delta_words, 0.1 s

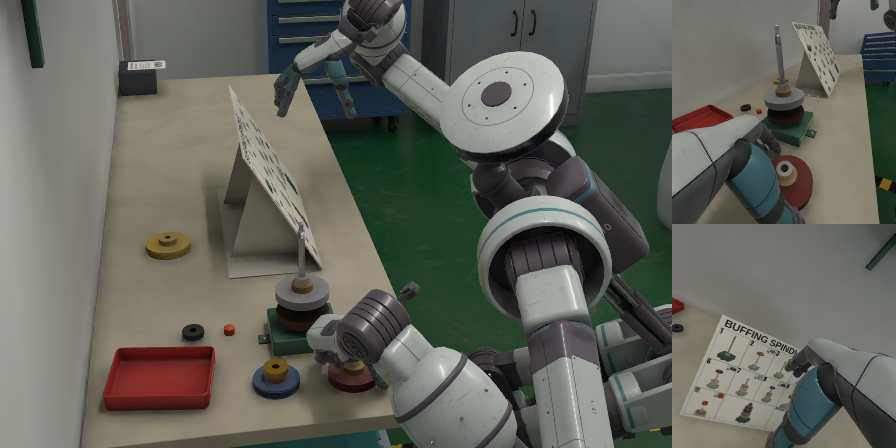R -39 674 1765, 0 100 0, -100 0 9, 119, tips 21 -14 152, 30 130 154, 6 130 154. L 27 937 1239, 25 91 34, 81 0 -58, 71, tips 21 4 153, 21 -120 155, 8 -55 90. Camera 961, 0 47 88, 100 0 0

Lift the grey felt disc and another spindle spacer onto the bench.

R right 0t500500500i500500500m500500500 L left 3 up 31 away 1 open 1t500500500i500499500m500500502
